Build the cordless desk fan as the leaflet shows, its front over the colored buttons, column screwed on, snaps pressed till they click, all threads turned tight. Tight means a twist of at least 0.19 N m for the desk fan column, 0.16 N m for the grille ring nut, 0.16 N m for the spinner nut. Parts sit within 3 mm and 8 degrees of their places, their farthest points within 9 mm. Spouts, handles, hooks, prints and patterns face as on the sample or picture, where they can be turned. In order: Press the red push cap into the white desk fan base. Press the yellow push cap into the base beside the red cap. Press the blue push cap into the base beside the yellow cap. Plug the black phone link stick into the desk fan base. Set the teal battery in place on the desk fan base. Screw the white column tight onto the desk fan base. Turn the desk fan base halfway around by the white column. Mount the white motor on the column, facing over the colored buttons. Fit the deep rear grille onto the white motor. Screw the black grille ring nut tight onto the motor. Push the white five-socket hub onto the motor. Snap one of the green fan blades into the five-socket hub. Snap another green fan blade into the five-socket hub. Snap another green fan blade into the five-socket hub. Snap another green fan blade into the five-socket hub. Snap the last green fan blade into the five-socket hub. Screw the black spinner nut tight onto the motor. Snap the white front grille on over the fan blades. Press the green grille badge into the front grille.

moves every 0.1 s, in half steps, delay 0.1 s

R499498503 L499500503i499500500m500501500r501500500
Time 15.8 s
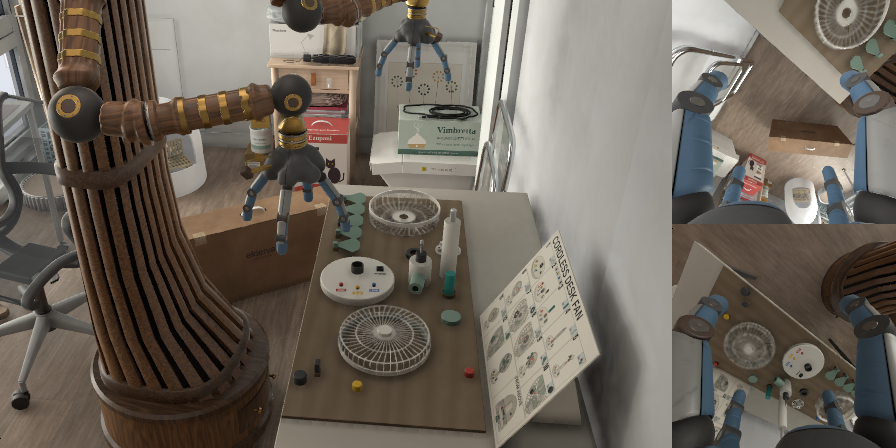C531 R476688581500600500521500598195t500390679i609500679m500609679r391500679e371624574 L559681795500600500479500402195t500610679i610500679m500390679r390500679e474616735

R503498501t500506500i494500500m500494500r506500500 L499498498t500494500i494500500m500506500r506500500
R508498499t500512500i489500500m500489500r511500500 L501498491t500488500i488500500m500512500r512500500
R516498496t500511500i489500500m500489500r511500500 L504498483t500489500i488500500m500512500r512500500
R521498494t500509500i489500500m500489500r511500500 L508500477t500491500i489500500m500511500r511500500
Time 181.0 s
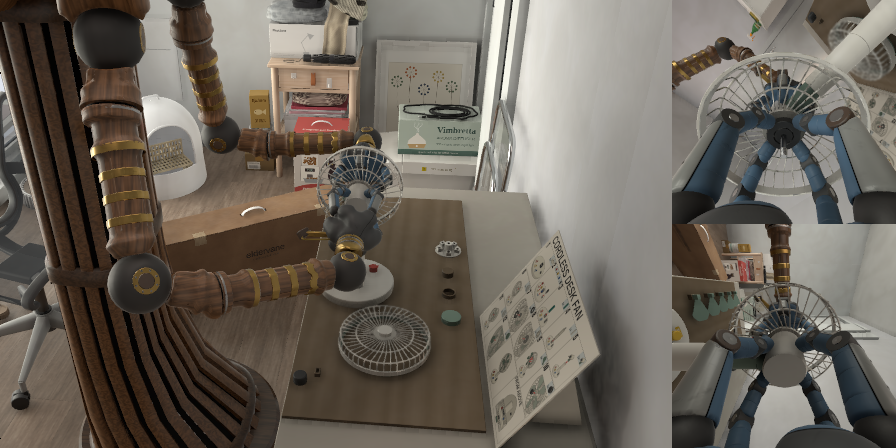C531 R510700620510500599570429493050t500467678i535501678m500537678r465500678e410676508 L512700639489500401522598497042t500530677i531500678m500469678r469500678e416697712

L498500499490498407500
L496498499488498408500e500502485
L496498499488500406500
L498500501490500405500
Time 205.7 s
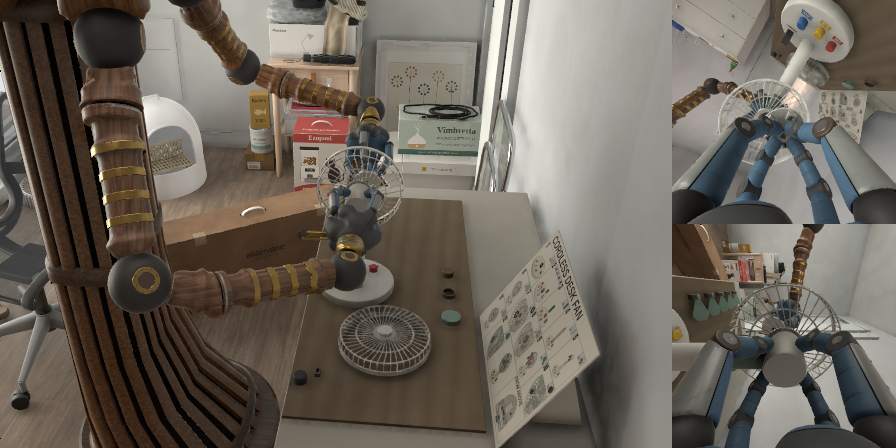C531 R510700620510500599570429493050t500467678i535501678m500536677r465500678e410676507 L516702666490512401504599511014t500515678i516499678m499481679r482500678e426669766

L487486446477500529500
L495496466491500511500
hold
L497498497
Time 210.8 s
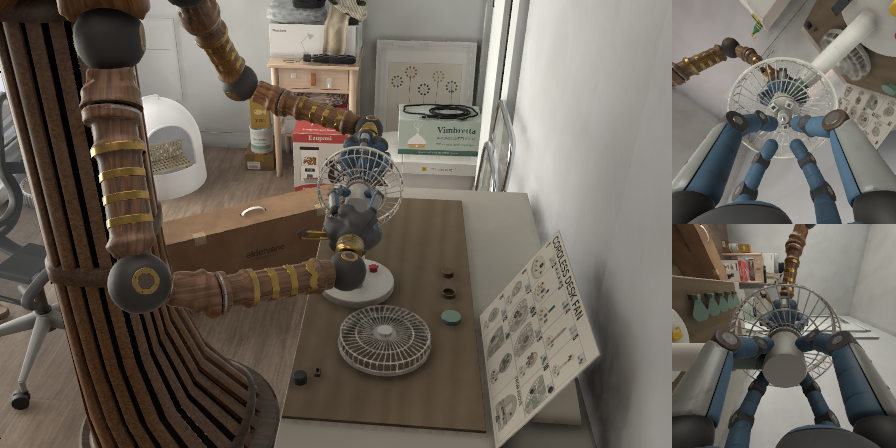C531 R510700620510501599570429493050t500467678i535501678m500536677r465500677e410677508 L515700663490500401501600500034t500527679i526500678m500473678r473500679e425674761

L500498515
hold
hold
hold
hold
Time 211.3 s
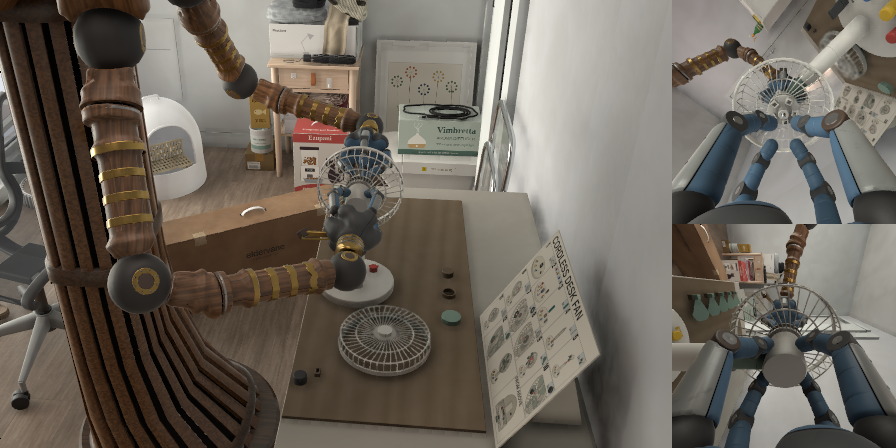C531 R510700620510500599570429493050t500467678i535501678m500536677r465500677e410677508 L515700664489500401501600500034t500527679i526500678m500473678r473500679e425674761

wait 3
Lt500504502i507500503m500496502r494500502
Lt500524507i533500508m500476507r467500508
Lt500552507i578500502m500446507r422500502
Lt500565502i598500486m501429500r402500486
Lt500555495i587500472m501439494r413500471
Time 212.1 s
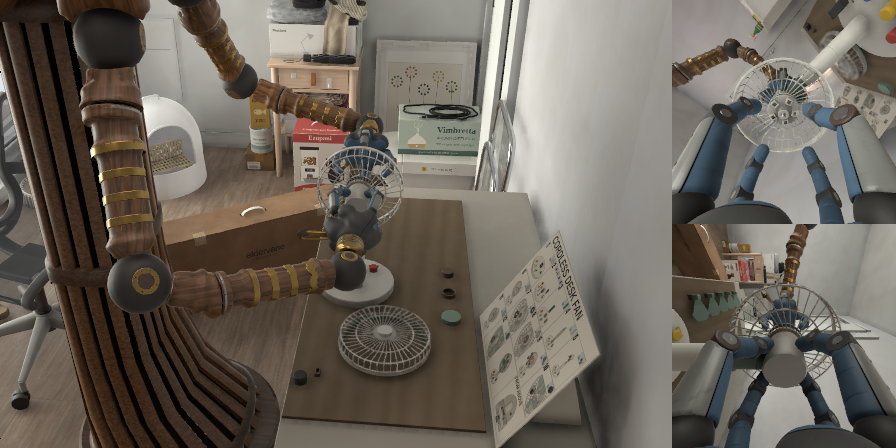C531 R510700620510500599570429493050t500467678i535501678m500536677r465500677e410677508 L515700664489500401501600500128t500575687i594500685m500427687r407500685e425674761

Lt500536492
Lt500519494i522500484
Li508500493m500495498r492500494
Lt500503499
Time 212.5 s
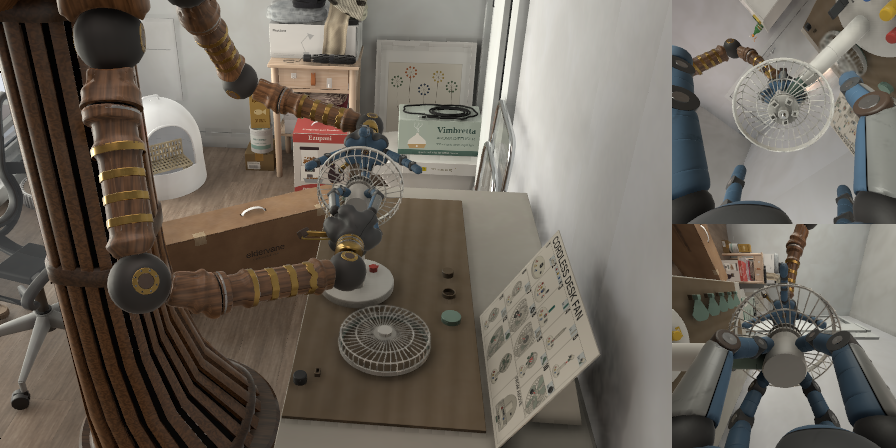C531 R510700620510500599570429493050t500467678i535501678m500536677r465500677e410677508 L515700664489500401501600500195t500611679i644500659m500391679r356500659e425674761

Lt500499500r498500499
L494502500502500499500t500489500m500505499
L487510504508500498500t500486500m500511500
L477524513520500496500t500488500m500511500
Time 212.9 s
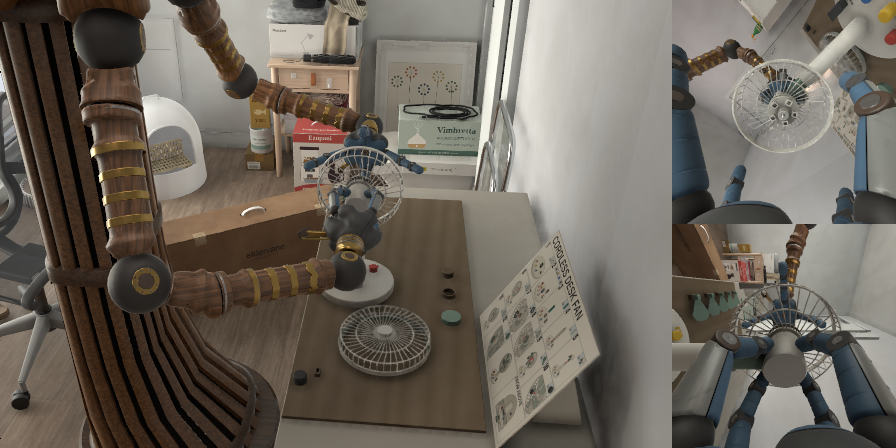C531 R510700620510500599570429493050t500467678i535501678m500536677r465500677e410677508 L514701665489503401501600502186t500602679i645500658m500396679r354500657e424673762

L461540523538500494500t500492500m500511500
L456554527553500489500t500494500m500511500e478438571
L455560525565500488500t500495500m500511500e492418583
L462558519571498488500t500495500m500511500e512408580
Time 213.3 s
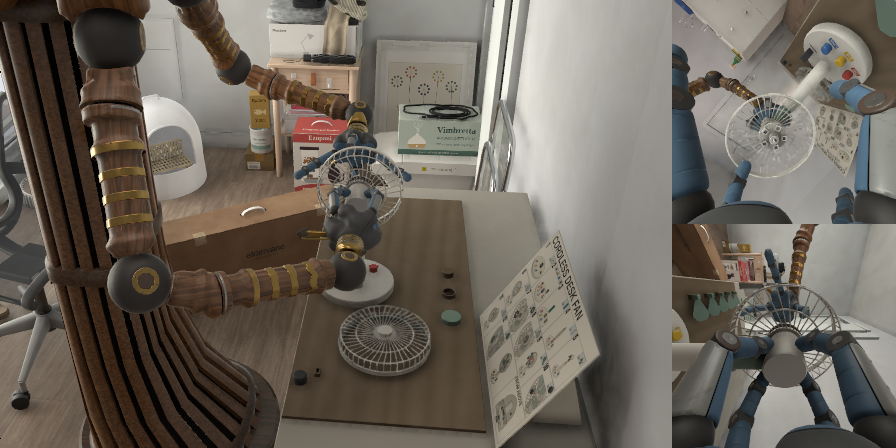C531 R510700620510501599570429493050t500467678i535501678m500536677r465500677e410677508 L506714670491539408508592538163t500593679i645500658m500410679r354500657e419661776

L468554513570498489500t500494500m500511500e535408567
L475548507566498490500t500493500m500511500
L480546502562498493500t500492500m500511500
L482546497563498495500t500492500m500511500
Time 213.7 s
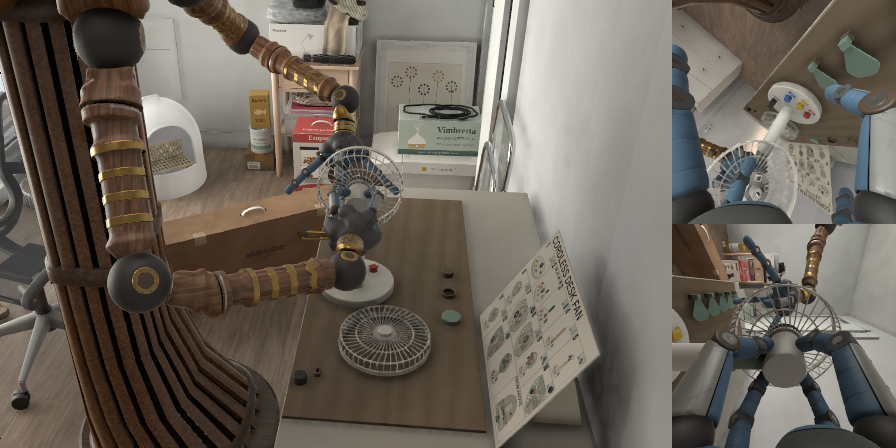C531 R510700620510501599570429493050t500467678i535501678m500536677r465500677e410677508 L500727673496578438512562577142t500585679i645500658m500423679r354500657e431643787

L485548492563496497500t500492500m500512500
L488552487566496498500t500492500m500512500e617510444
L491558484566496498500t500492500m500512500
L493566481562498497500t500492500m500512500e611548400
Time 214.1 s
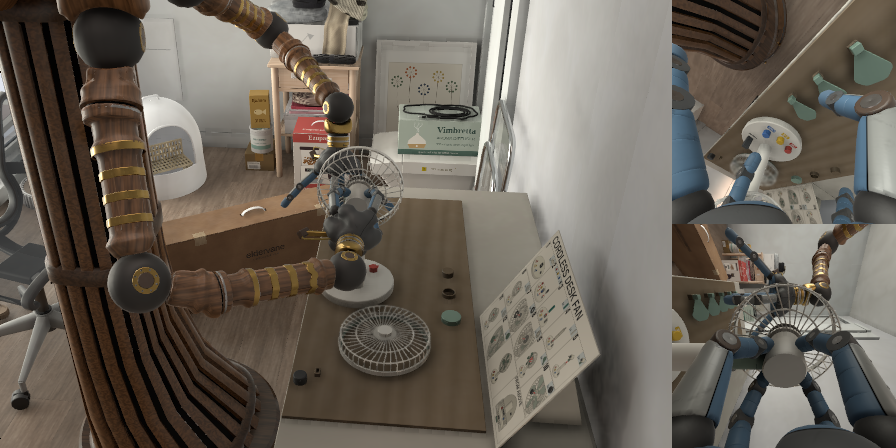C531 R510700620510501599570429493050t500467678i535501678m500536677r465500677e410676508 L498741672499599485511515598115t500573679i645500658m500439679r354500657e454643777

L492560488545498498500t500490500m500512500e561560414
L495542495522498498500t500489500m500513500e511552449
L494524502506500500500t500488500m500513500e490532480
Lt500488500m500513500
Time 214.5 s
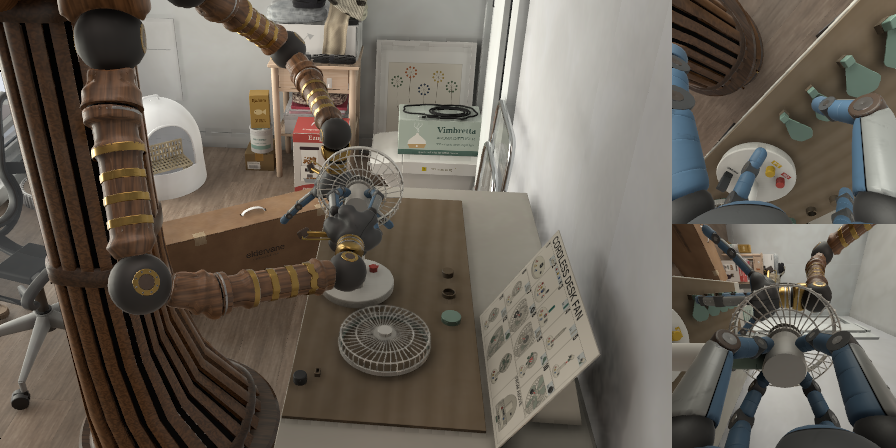C531 R510700620510500599570429493050t500467678i535501678m500536677r465500677e410677508 L497749671500600500510500599090t500562679i645500658m500452679r354500657e460653765

Lt500488500m500513500
Lt500487500m500513500
Rt500532481i454500470m499456472r545498471 Lt500487500m500513500
Lt500487500m500514500
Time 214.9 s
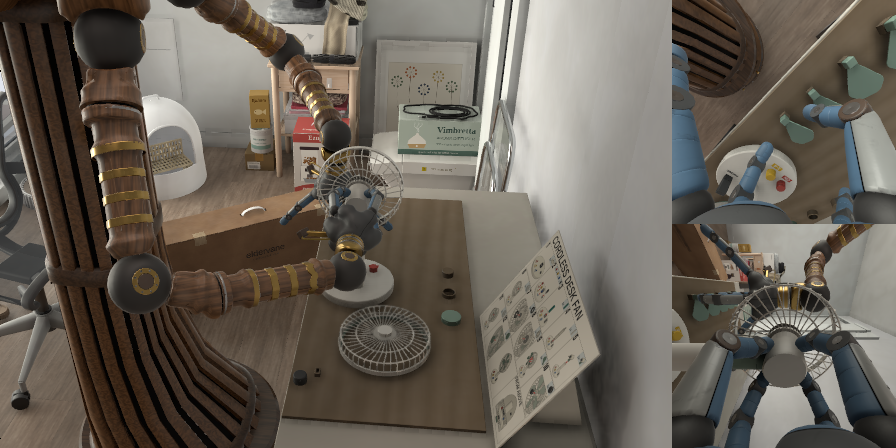C531 R510700620510500599570429493050t500467678i535501678m500536677r465500678e410677508 L497749671500600500510500599060t500546679i645500658m500467680r354500657e460653765

Lt500487499m500512499
Lt500487500m500507499
Lt500488500m500504499
Lt500488500
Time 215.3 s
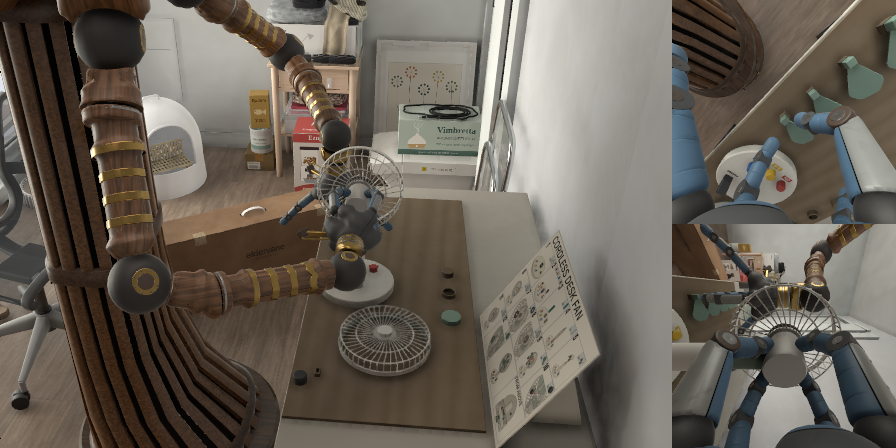C531 R510700620510500599570429493050t500467678i535501678m499536677r465500678e410677508 L497749671500600500510500599033t500530679i645500658m500477679r354500657e460653765

Lt500496497i499500501m500509496r501500501
Lt500501500i501500500m500501500r501500500
Lt500499499m500501499
Lt500489496i496500504m500511494r502500502
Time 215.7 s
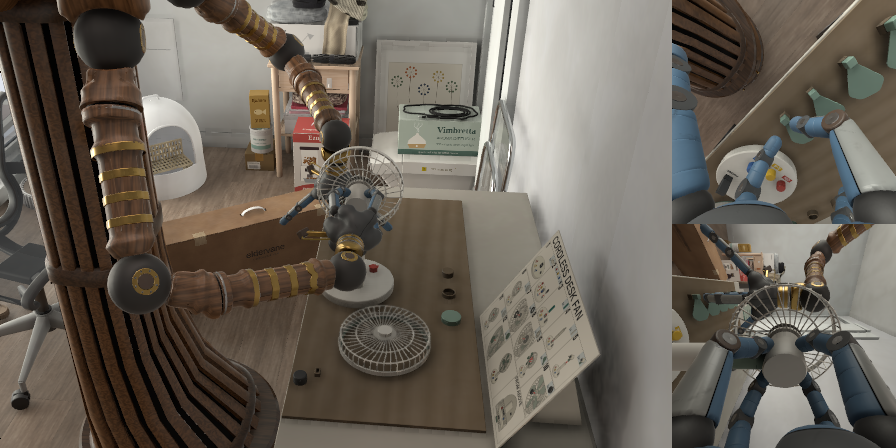C531 R510700620510500599570429493050t500467678i535501678m499536677r465500678e410677508 L497749671500600500510500599024t500525678i646500658m500481677r358500661e460653765

Lt500479490i493500506m500524485r503500502
Lt500479488i491500507m500528481r505500504
L498506501t500507505i504500496m500488507r495500496
L498518501502502499500t500511507i509500492
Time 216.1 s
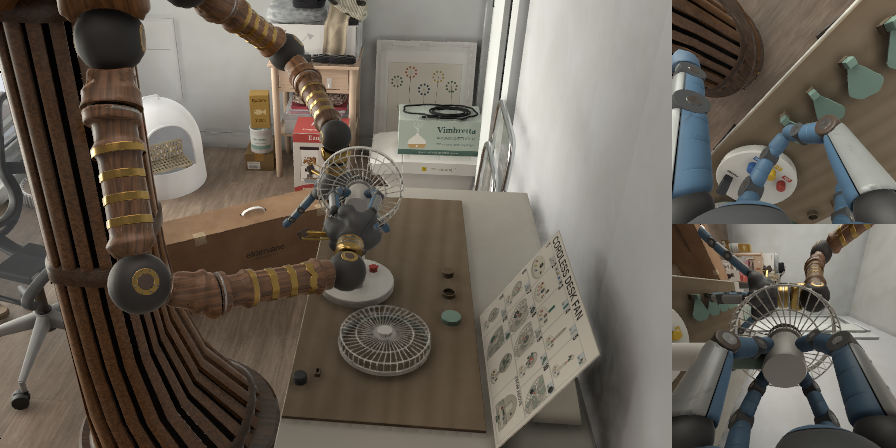C531 R510700620510500599570429493050t500467678i535501678m499536677r465500678e410677508 L497750672500600500510500599000t500511672i635500667m500495669r361500663e460653765

L499530502i513500489
L498540501499502498500
L498536501i505500496
L498524501i501500499
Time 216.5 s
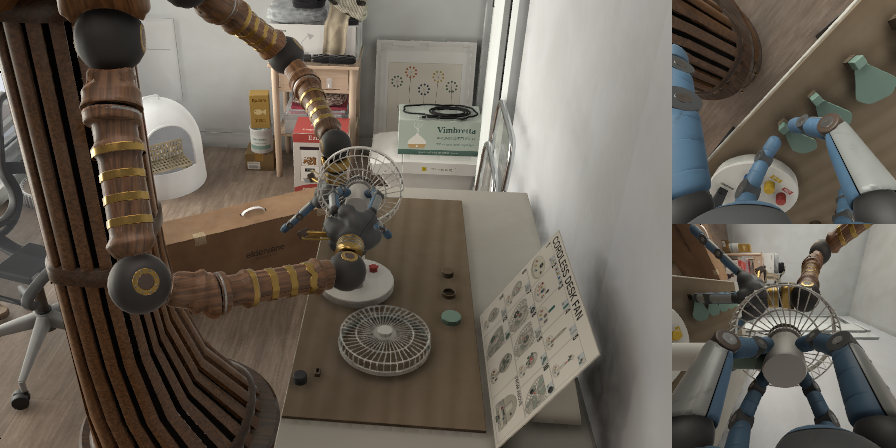C531 R510700620510500599570429493050t500467678i535501678m499536677r465500678e410677508 L497758672500600500512500599022t500521679i647500657m500479679r354500658e460656764

L498510501
L498502501
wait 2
Lm500501500
Lt500495500m500505500
hold
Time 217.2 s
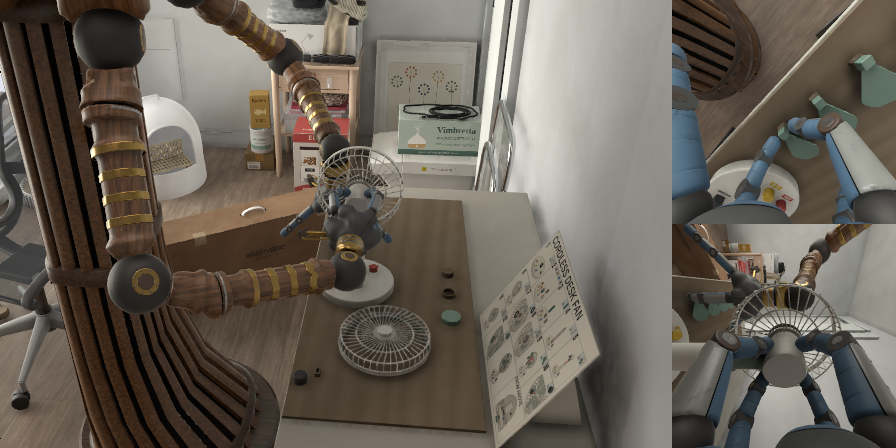C531 R510700620510500599570429493050t500467678i535501678m499536677r465500678e410677508 L498759672501600500512500599022t500521679i646500657m500480679r354500658e459656763

Lt500495500m500505500
Lt500495500m500506500
Lt500495500
Lt500495497i498500501m500509495r501500501
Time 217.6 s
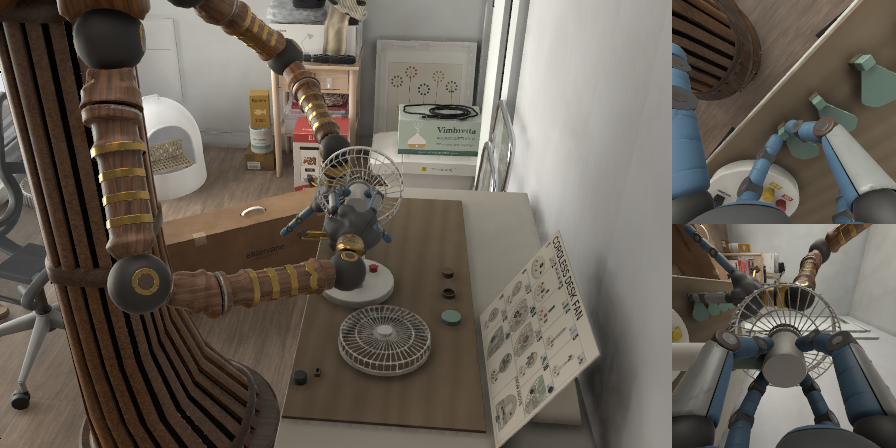C531 R510700620510500599570429493050t500467678i535501678m499536677r465500678e410677508 L498759672501600500512500599010t500515679i646500657m500485680r354500658e459656763

Lt500486490i495500504m500523484r505500504
Lt500481486i493500506m500530478r507500506
L498494499t500483489i492500506m500524483r508500506
Rm500455471 L498488501t500481487i492500506m500527480r508500506
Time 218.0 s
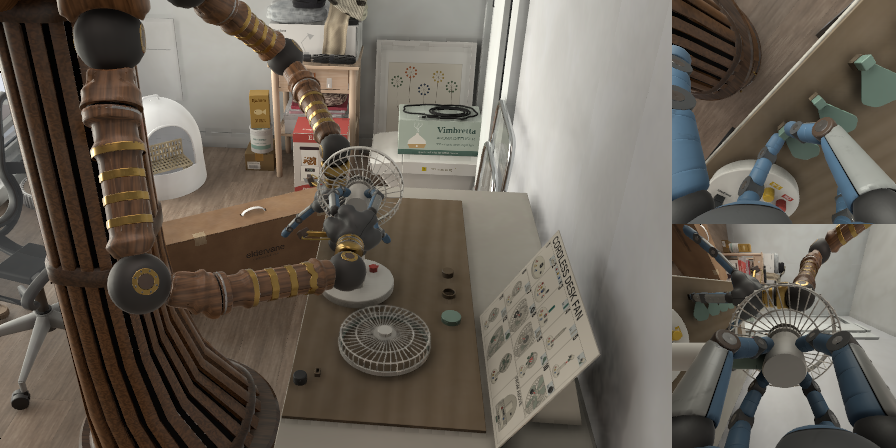C531 R510700620510500599570429493050t500467678i535501678m499536677r465500678e410677508 L497759672500600500512500599007t500514678i640500663m500487678r360500663e459656763

L498470501498502501500t500479486i492500506m500530477r508500506
L499452502492502502500i492500505m500531477r508500505
L504438507476496505500t500478485i492500505m500533475r508500505e479460550
L510430512456490506500t500477484i492500505m500533474r508500505e444452574
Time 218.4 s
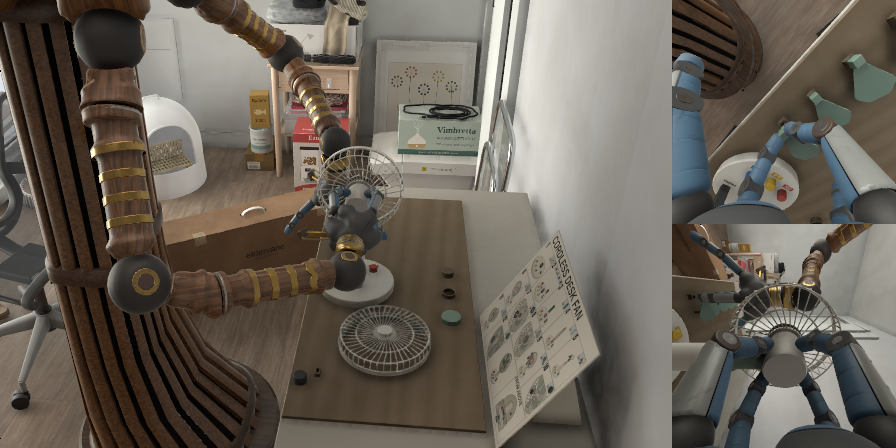C531 R510700620510500599570429493050t500467678i535501678m499536677r465500678e410677508 L497751672499600495512505599006t500513677i631500669m500488678r369500669e457651769

L516426518443484510500i492500505r508500505e410464577
L520430519436478516500i491500505r509500505e395484563
L527434515433474521500i491500504m499534474e392518530
L532438510434474523500e405544502
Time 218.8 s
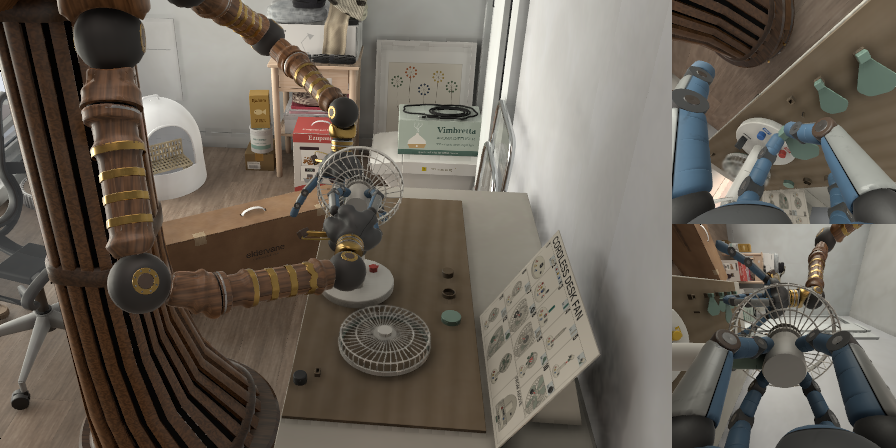C531 R510700620510501599570429493050t500467678i535501678m499536677r465500678e410677508 L501736674494589455497544590006t500513677i621500674m500488678r379500675e437648782

L536438502435476527500i496500502r503500501e430554480
L541434497435478529500
L544432487435480533500m500534474r503500501
L547430474434482537500
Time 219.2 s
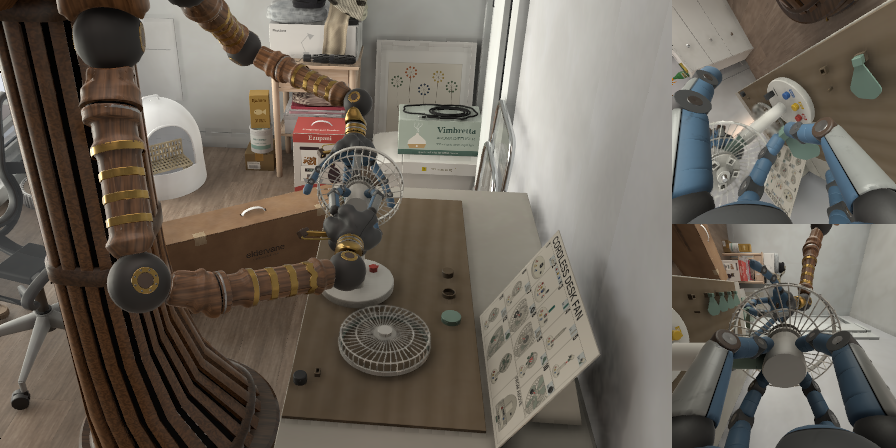C531 R510700620510501599570429493050t500467678i535501678m499536677r465500678e410676508 L509721673490557419471577557006t500513677i616500677m500488678r383500676e426659776

L546432458434486539500
L541442441438490536500e534566422
L530458429450494531500
L512476424468496519500
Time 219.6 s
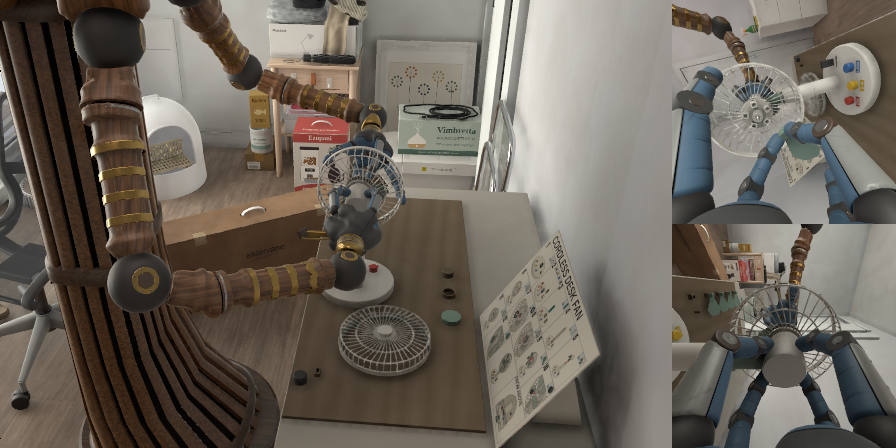C531 R510700620510501599570429493050t500467678i535501678m499536677r465500678e410677508 L519706663488512401445582517006t500513677i616500677m500488678r384500677e431672761

L496490433484498509500
L491498455
L495498476
L497500490
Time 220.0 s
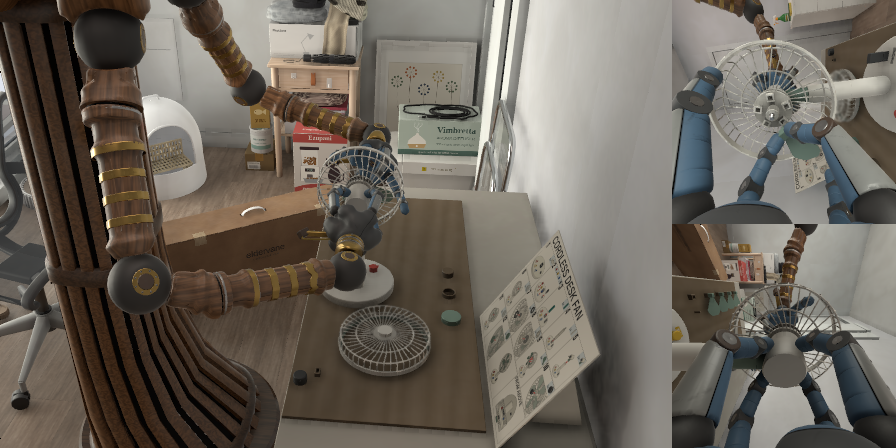C531 R510700620510500599570429493050t500467678i535501678m499536677r465500678e410677508 L519704651489501401440579508006t500513677i616500677m500488678r384500677e432677754

Le506496500
hold
hold
hold
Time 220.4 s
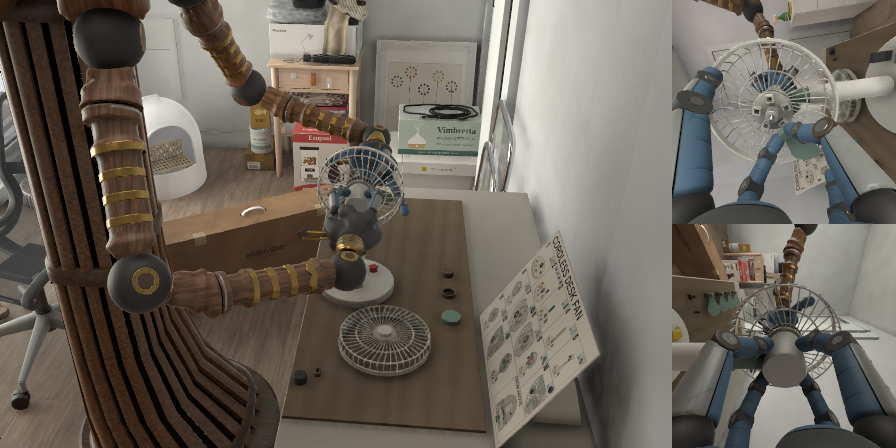C531 R510700620510500599570429493050t500467678i535501678m499536677r465500678e410677508 L519704651489501401440579508006t500513677i616500677m500488678r384500677e432677755

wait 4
L496496495499500498500
L497496488499498496500
L495496483
L495496481501498498500
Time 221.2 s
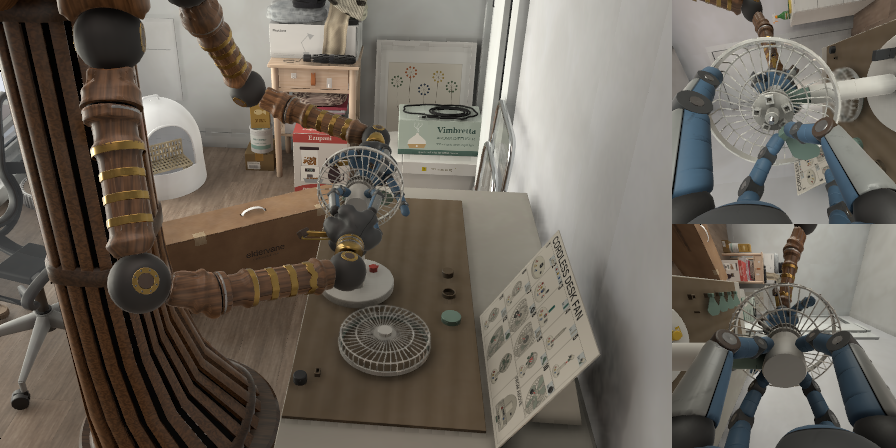C531 R510700620510500599570429493050t500467678i535501678m499536677r465500678e410677508 L519703648490501401441580507006t500513677i616500677m500488678r384500677e431678754

L496498485
L497498488
hold
hold
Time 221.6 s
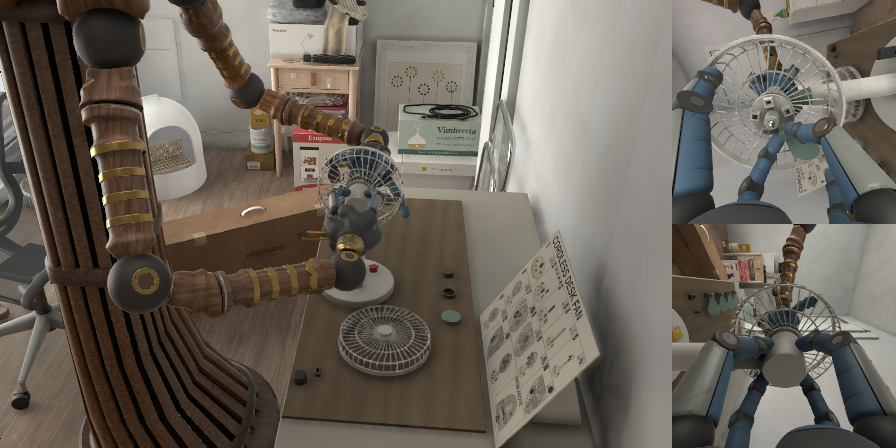C531 R510700620510500599570429493050t500467678i535501678m499536677r465500678e410677508 L519703646490501400441581507006t500513677i616500677m500488678r384500677e431678753

hold
R498500507e510498499 L497500488
R500500516 L495500476
R500500521 L494498471e510502493
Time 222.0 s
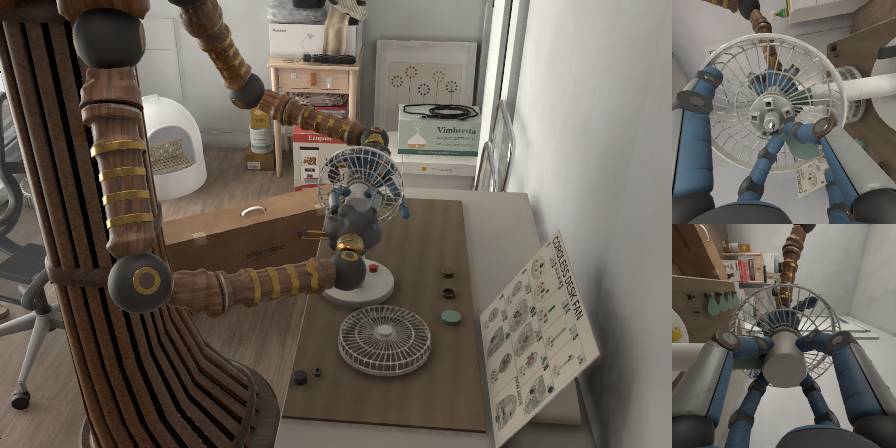C531 R510700620511501599570429493050t500467678i535501678m499536677r466500677e410676507 L519704645491502400441581507006t500513677i616500677m500488677r384500677e431678752

R499500527t500533481i453499470m501456473r545500471 L491498467t500476484m500536472
R500500531 L488498466t500476483m500537471
R501500533 L488496464t500475482m500538469
Lt500474481m500539468
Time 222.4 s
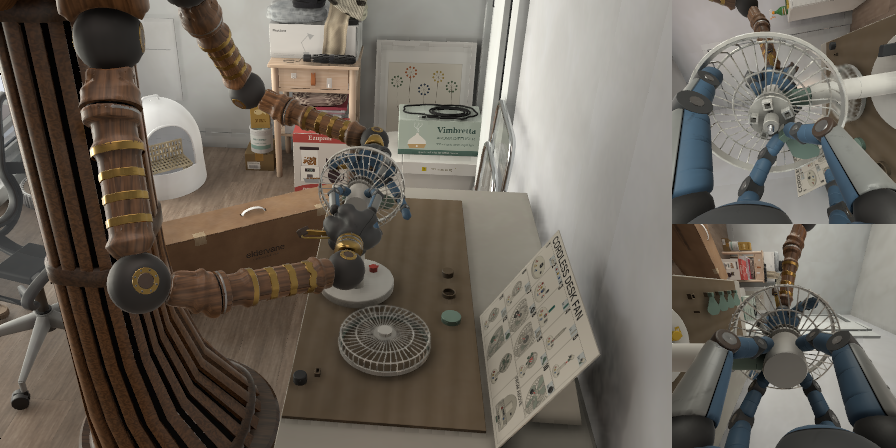C531 R510700620511501599571430493050t500467678i535501678m500536677r466500676e410676508 L519704644492502400441581507005t500513677i616500677m499488677r384500677e431678753

R500498529 L487496468t500473480m501540467
R499498519 L486498481498504501500t500471479m501541466
R498500507 L488498495
R498500501 L492498502
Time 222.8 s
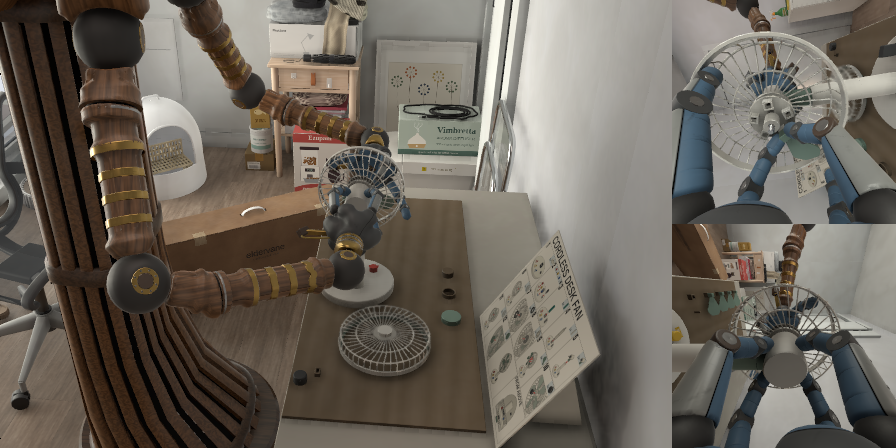C531 R510700620511501599571430493050t500467678i535501678m501536677r466501677e410676508 L519704645490502400441581507006t500513677i616500677m500488676r384500677e431678752

R497498497 L496498507
hold
L498498507
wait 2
L499498502t500477484m500532476
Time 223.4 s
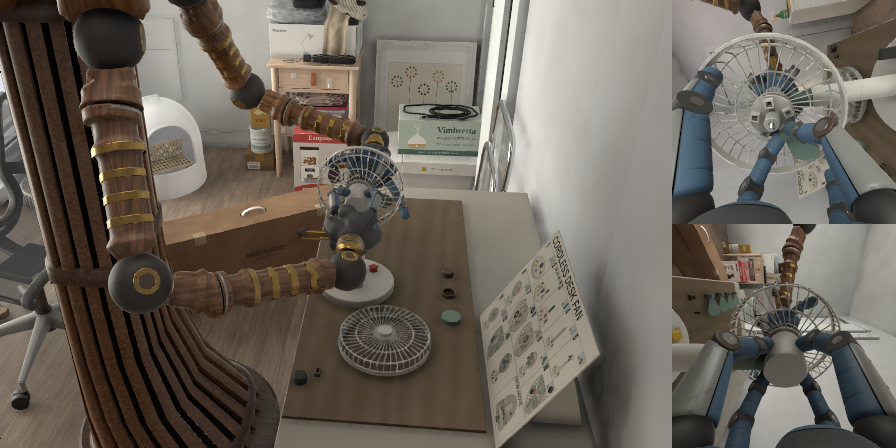C531 R510700620510500600570429493050t500467678i535501678m500537677r466501677e410676508 L519703645490501401441581507007t500514677i616500677m500488677r384500677e431678752

L498498501t500492495m500512493
L498498501t500501500m500499500
Lt500501500m500499500
L498500509t500501500m500498500
L499498519t500502499m500498499e505492511
L502498543501500498500t500505499i505500497m500495499r495500497e502486522
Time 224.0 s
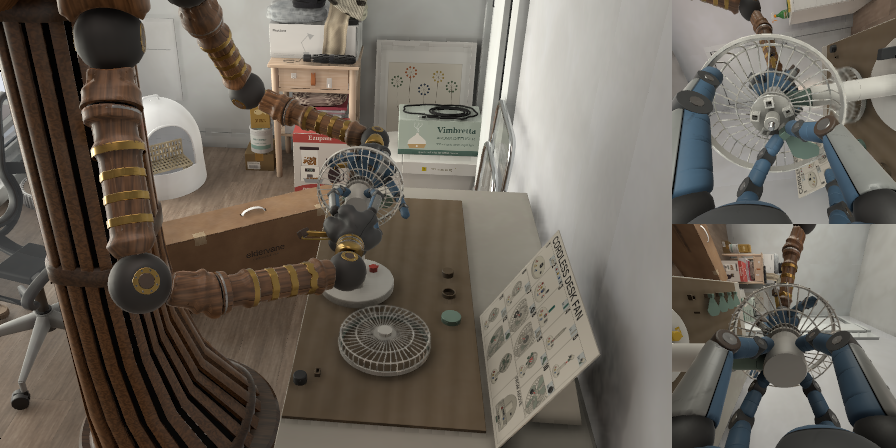C531 R510700620510500599570429493050t500467678i535501678m500536677r466501677e410676508 L519703648490501401442581507013t500517677i616500677m500485677r384500677e431678754

L502500566508500492500t500505501i516500491m500493501r484500491e499480532
R498498499 L492512590527504470500i517500491r479500488e489460555
L476526600545510446500t500502501i517500490m500496502r482500489e479442579
L465540597559516436500i514500490m500498501r487500491e472430587
